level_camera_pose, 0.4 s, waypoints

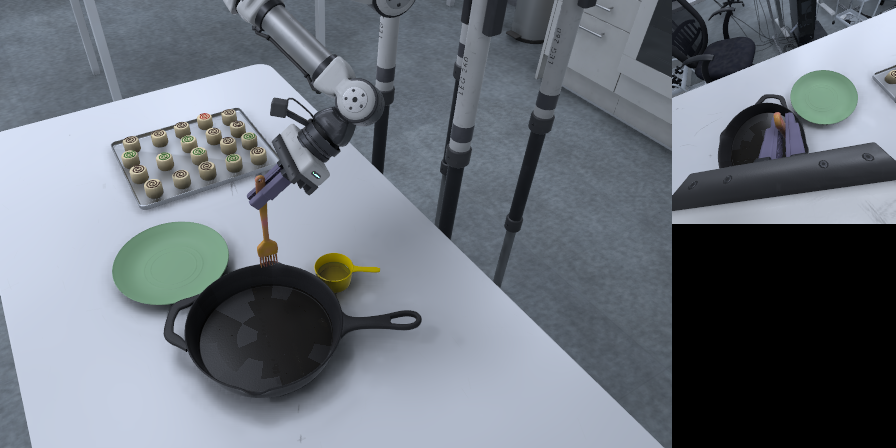R -127 611 717, -73 63 -26, -33 0 94, 6. Base. Camera 1590, 0 68 73, 100 0 0
R468653429427563474467500594006 B500500500

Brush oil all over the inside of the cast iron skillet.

R493653434427563474467500594000
